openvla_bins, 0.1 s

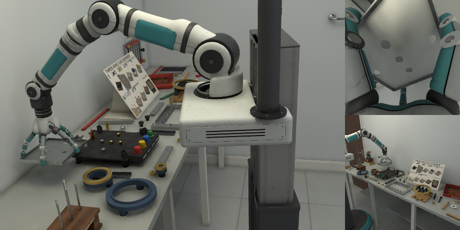R -463 138 1448, 7 92 38, -96 -5 29, 158, tips 0 -111 132, 99 -32 137, 57 85 138, -57 84 138, -98 -32 138. Base. Camera 735, -8 -92 -37

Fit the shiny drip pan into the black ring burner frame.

145 120 141 129 128 128 255 128 128 128 128 128 128 128 128 128 128 128 128 128 128 128 128 128 128
